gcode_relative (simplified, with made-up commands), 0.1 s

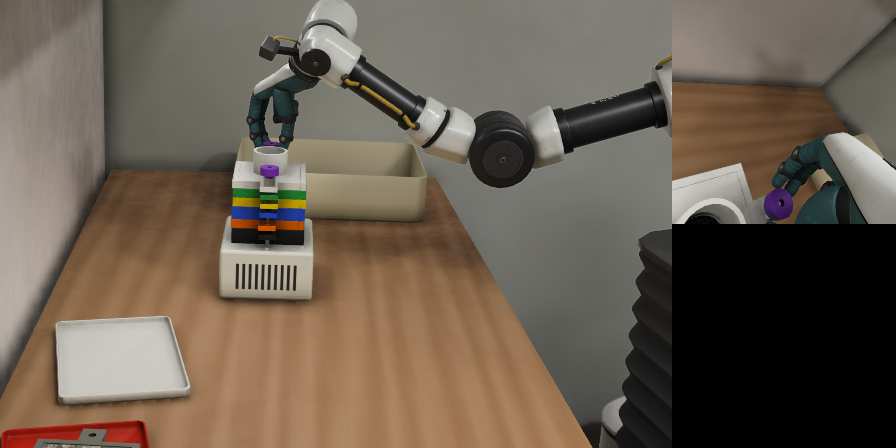R 640 -445 208, 0 0 -100, 50 -87 0, 31, tips 15 25 124, 24 70 126, 7 71 126, -9 40 64, -21 39 57. Base. Camera 948 1263 623, -23 -93 -30, -97 22 5

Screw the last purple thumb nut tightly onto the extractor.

G91 G1 X-0.4 Y-1.0 Z0.3 A-0.4 B0.3 C11.7 S31.4
M100 (little) -0.2 -0.1 0.9
